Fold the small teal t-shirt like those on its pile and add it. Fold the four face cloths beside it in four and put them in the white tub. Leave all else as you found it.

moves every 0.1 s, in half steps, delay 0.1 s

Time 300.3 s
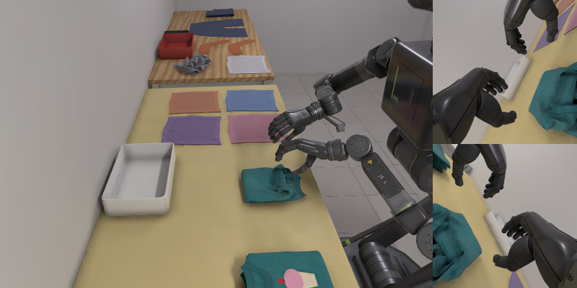C532 R551668519438578498437448442050t515514624i521579625m504579626r487580622l472582609e614658610 L552668481438578498567552447050t515486624i521421625m504420625r487420621l473418609e634673406

R464500491501502470500 L461500504501498470500
R459502493500502466500 L459502504503498466500
R458502491501502465500 L460502505503498466500
R459504493501502465500e452466478 L460504505503498466500
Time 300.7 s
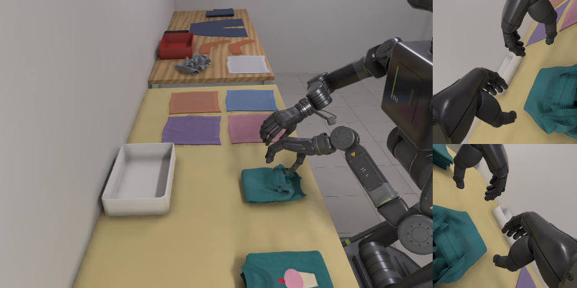C532 R544669517454589499428462442050t515514624i521579625m504579626r487580622l472582609e605654606 L546669482454589497576538448050t515486624i521421625m504420625r487420621l473418609e622670410

R461506494500502466500 L461506504501498465500
R461508494499502464500 L460508503503498463500
R462510493499502464500 L460510503501498465500
R462510493500502463500 L460510503503498466500
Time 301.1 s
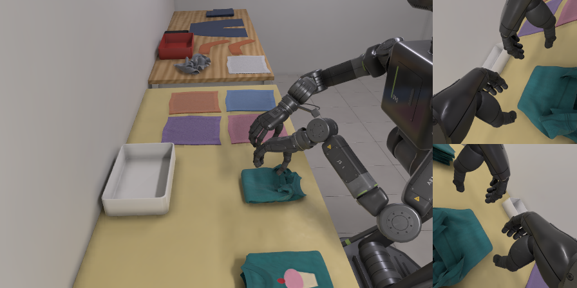C532 R537671516477597500420481443050t515514624i521579625m504579626r487580622l472582609e596648601 L538671483477597498584519449050t515486624i521421625m504420625r487420621l473418609e610665416

R462512493501500465500 L463510503503500466500
R464514494500500466500 L463514503501500465500
R466520495501500467500 L464520501500500466500
R465526496501500465500 L464526504501500465500
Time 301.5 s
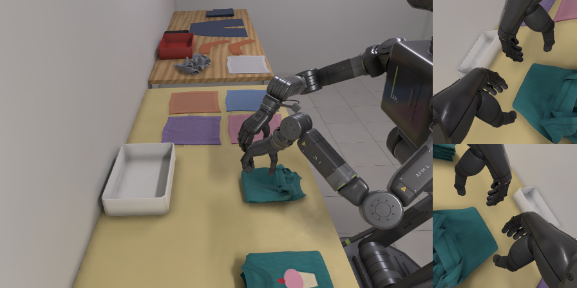C532 R530674515502600500418502443050t515514624i521579625m504579626r487580622l472582609e589644594 L531674484502600500586498450050t515486624i521421625m504420625r487420621l473418609e601660422

R465532496501500465500 L466532503503500466500
R465538496500502466500 L466538503501500467500
R468542496501500467500 L467542502501498467500
R472540495502500472500 L472540501501498470500
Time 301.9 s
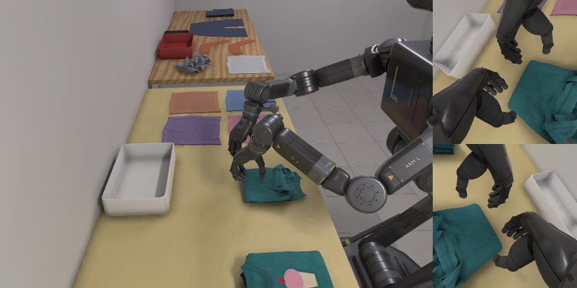C532 R523680514527596501421523444050t515514624i521579625m504579626r487580622l472582609e583641583 L524680484527596501583477450050t515486624i521421625m504420625r487420621l473418609e593654430

R476534497502500475500 L476536500501500473500
R483528499502502480500 L482528500500500482500
R489520499501500486500 L490518501500500487500
L497508500
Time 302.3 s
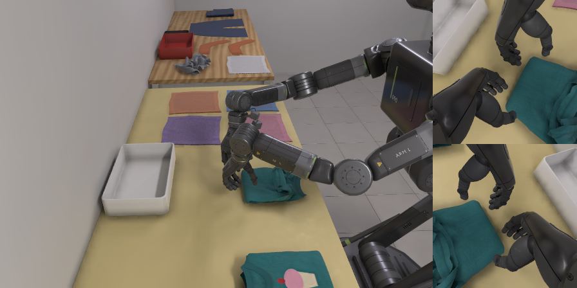C532 R519687513544590502426537444050t515514624i521579625m504579626r487580622l472582609e579639571 L520687485544590502578463449050t515486624i521421625m504420625r487420621l473418609e587647439

hold
hold
R501498502
hold
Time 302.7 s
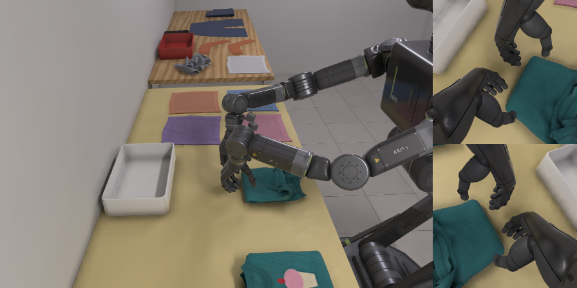C532 R518689513547588502428540444050t515514624i521579625m504579626r487580622l472582609e578638568 L519689485547588501577460450050t515486624i521421625m504420625r487420621l473418609e586645441

hold
hold
R504496499
R506496500 L506496500
hold
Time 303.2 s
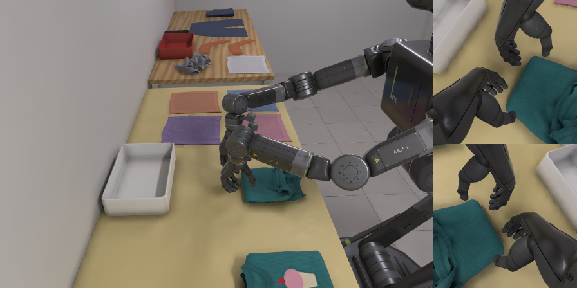C532 R518689513547588502428540444050t515514624i521579625m504579626r487580622l472582609e578638568 L519689485547588501577460450050t515486624i521421625m504420625r487420621l473418609e586645441

hold
hold
R505504496500500503500 L503506500500500503500
R506512495499502508500 L507514502501500507500
R510524497499502514500 L514524504500500513500
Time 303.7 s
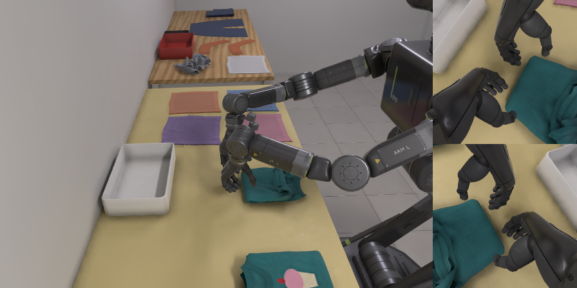C532 R518689513547588502428540444050t515514624i521579625m504579626r487580622l472582609e578638568 L519689485547588501577460450050t515486624i521421625m504420625r487420621l473418609e586646440

R513528497500500516500 L518526506500498516500
R516530497500500513500 L520530504500498513500
R517528499499500508500 L520528502501500507500
R517524501500500506500 L517524499501500504500
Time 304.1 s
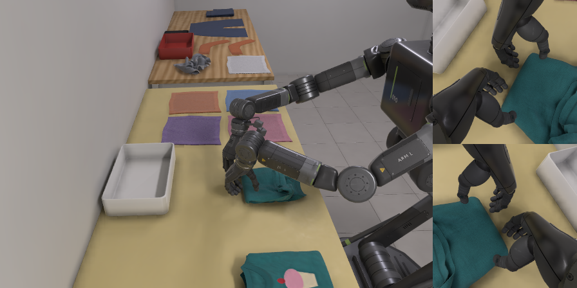C532 R520694512539592502424533444050t515514624i521579625m504579626r487580622l472582609e582644573 L521694486539592502580467450050t515486624i521421625m504420625r487420621l473418609e591653437

R513514500 L513514500500500503500
R508506501 L508506501
hold
hold
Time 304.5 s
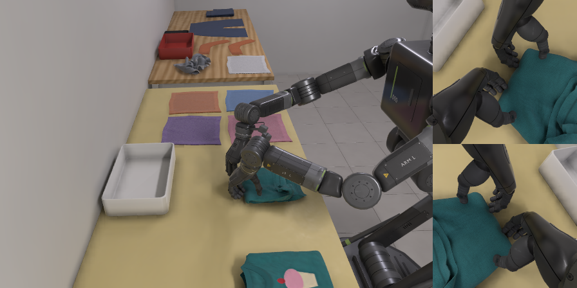C532 R522699512536593501423531444050t515514624i521579625m504579626r487580622l472582609e584647575 L524699486536593502581469450050t515486624i521421625m504420625r487420621l473418609e594656435

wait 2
L503498500
R503504500 L503504500
R503508500 L503506500
R504510499 L503506500
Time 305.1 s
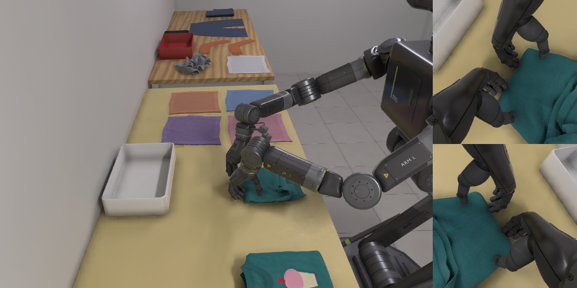C532 R522699512536593501423531444050t515514624i521579625m504579626r487580622l472582609e584647575 L524699486536593502581469450050t515486624i521421625m504420625r487420621l473418609e594657435

R504508499 L503504500
R506506500
R506506500r501501500
Rm500501500 Li500500501
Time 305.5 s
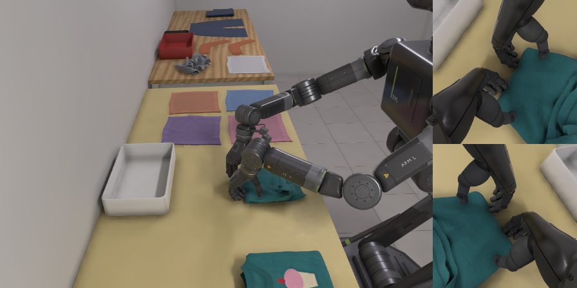C532 R523701512536593501423530444049t515514624i521579625m504579625r487579622l472582609e584647575 L524700486536593502581469450050t515486624i521421625m504420625r487420621l473418609e594657436

L503502500
hold
R504504502m500502500r500502500
Li500499500
Rm500502501
Rr500503501
hold
Rt500502500i500498500m500500501r499500501l500497500 Lt500498500i500502499m500502500r500502500l500501500
Rt500508500i500493500m500494500r499494500l500492500 L503502500t500493500i500508500m500507500r500507500l500507500
Rt500512500i500488500m500488500r500488500l500488500 L503504500t500488500i500512500m500512500r500512500l500512500
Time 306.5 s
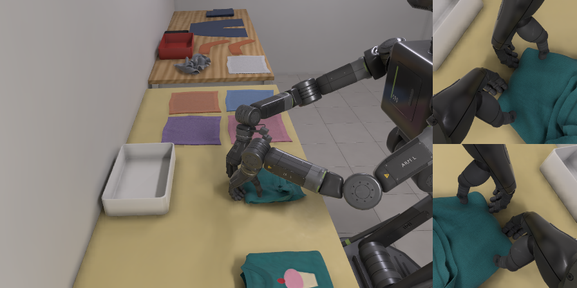C532 R523701512535594501423530444048t515515624i521579625m504578625r488579622l472580609e584647575 L524701486536593502581470450048t515485624i521422625m504422625r487421621l473419609e594657436

R504506502t500507500i500494500m500495500r500494500l500495500 Lt500489500m500511500r500511500l500511500
Rt501517496i500491498m500496499r500495500l500496500 Lt501489498i500505499m500503499r500506500l500506500
R504502502t502530490i499484496m500493498r500496500l500496500 L502500499t502478494i500511497m500505498r500506500l500506500
Rt503535486i499481494m500491497 L502502499t502474491i499514496m500507498r500505500l500505500
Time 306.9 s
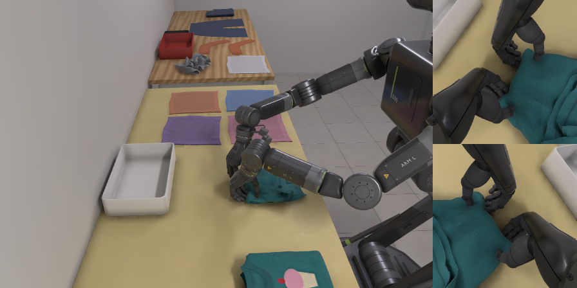C532 R523701512536593501423530444029t516525624i521570625m504570625r488569621l472572609e584648575 L525701486536593502581469450027t515474624i521432626m504432625r487432621l473430609e594657436

R503502500i500484496m500491498r500496500l500495500 Lt502477492i499513496
R501502502t502516493i500487496m500493498r500496501l500495500 L503500500t501488496m500506499r500504500l500504500
Rt501510496i500490497m500495499r500496501 L503500500t500495499i500507499m500503500r500503500
Rt500505499i499492498m500496500r500496501l500496500 Lt500499500i500505499r500503500l500504500
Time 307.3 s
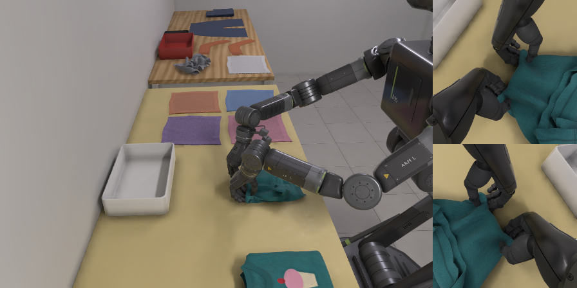C532 R523702512536593501423530444004t517543619i521562624m504563623r488563621l472565609e584648575 L525702486536593502581469450006t516459620i520438624m504437624r487438621l472436609e594657436

Rt499500501i500494499m500498501r500497500l500497500 Lt500502501i500504500m500502500r500503500
Rt499497502i500496500l500497500 Lr500503500l500503500
R503500500t499496502i500497500r500498500 Lt499503501i500502500m500501500
Rt499496502i500498500r500498500l500498500 Lt499503501
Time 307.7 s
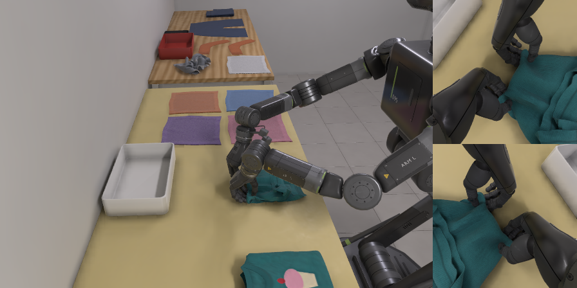C532 R523702512536593501423531444007t516539622i521562625m504562625r488559622l472561609e584648575 L525702486536593502581469450008t517462622i520439625m504438625r487442622l472440609e594657436

R503500500t499500500i500497499 Lt499500501i500502500m500501500
Rt501513495i499491497m500496499l500498500 Lt501488496i500508497m500504498
R503500500t503526488i499484494m501492497r500499500 L502500499t502474489i500515494m501508497r500501500l500501500
R503502500t504529485i499482493m501491497 L503502500t503470485i499518492m501510496
Li499517493
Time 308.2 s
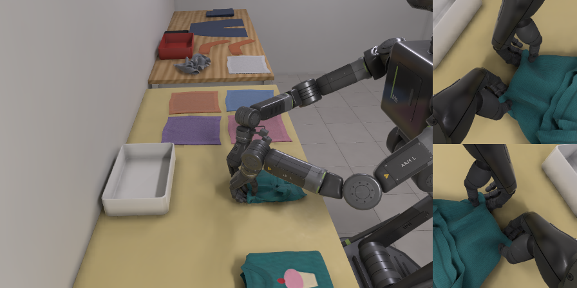C532 R523702512536593501423531444005t516540622i521560624m504560624r488557622l472559609e584648575 L525702486536593502581469450005t517461622i521441624m504440624r487442621l472440609e594657436

Rt503528486i499482493m500492497r500499500l501499500 Li499518493r500502500l500501500
Rm500491497r500499500 L502500499m500509497l500502500
Rt503528485i499481492r500498500l500498500 Lt503472486i499519493r500502500
Rt503529485i499480492m500490496r500498500 Li499520492r500502500
R503502503l500498500 L504502499t503471485m500510496l500502500
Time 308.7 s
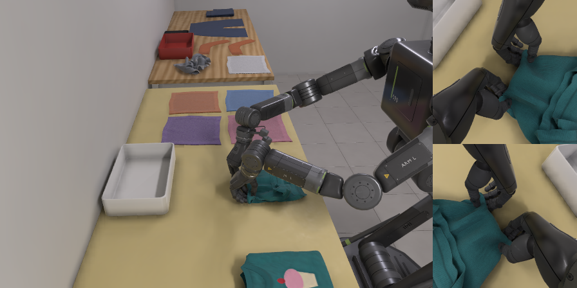C532 R523702512536593501423531444003t516541622i521560625m504559624r488556622l472557609e584648574 L525702486536593502581469450004t517460622i520440625m504441624r487445622l472443609e595658436

Rr500498500 Li500521492r500502500
Ri501480492m501490496
R501502502 L502502499m501510496
Rt504530484i501479492 Lt503470484i497521491m501511496r500502500l501501500
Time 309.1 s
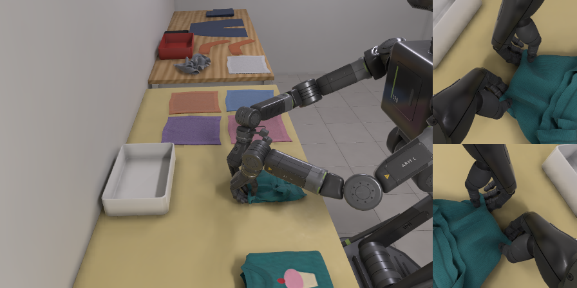C532 R523702512536593501423530444003t516541622i520559625m503558624r488554622l472556609e585648575 L525702486536593502581469450003t517460622i522441625m504442625r487446622l472445609e595658436

Rm501490496l500499500
Rr500498500 Lt503469484
Rm501489496 Ll500501500
Rt502531483l500499500 Li504521492
Lr500501500
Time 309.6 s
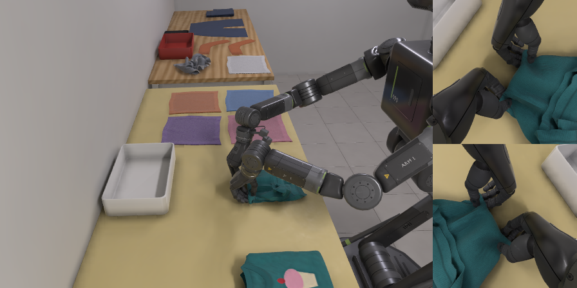C532 R523702512536593501423530444003t518540623i524559625m504558625r488553622l472555609e584648574 L525702486536593502581469450002t516460622i516441625m504443625r487448622l473446609e595658436

Rt502532483i495479491 Li503522491m501510495
Lt502469483l500501500
Rr500499499 L503500500i500523490
R505494503 L504492499
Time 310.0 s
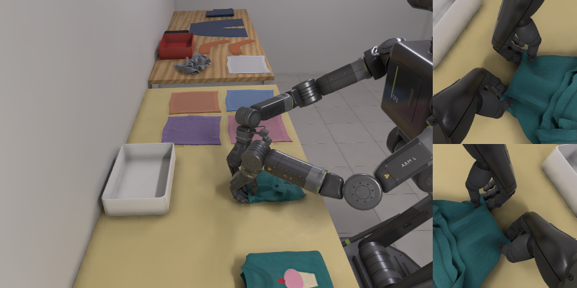C532 R523702512536593501423531444002t516541623i516559625m504557625r488553622l472554609e584648574 L525702486536593502581469450002t518459623i520441626m505443625r487448622l472447609e595658436

R507482505 L504482499
R507468505 L503470497498500501500t501468483m500511495
R507458505500502503500 L503458497
R507454505 L505454496500500503500
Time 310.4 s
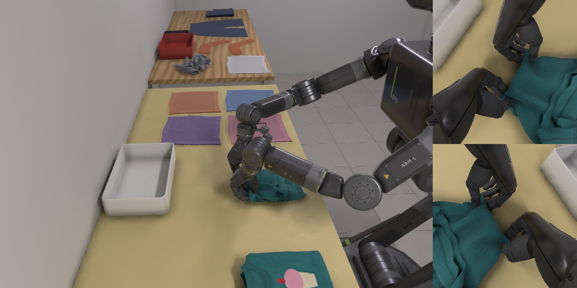C532 R524699512536593501423531444002t516541623i516559625m504557625r488552621l472554609e585648576 L525699486536593501581469450002t520460623i523441626m505444625r487448622l472447609e594657435

R507452505 L506452495r500501500
R505452503501500502500 L506454495
R505456503 L506456495498500501500
R504464505 L506464495i497523490
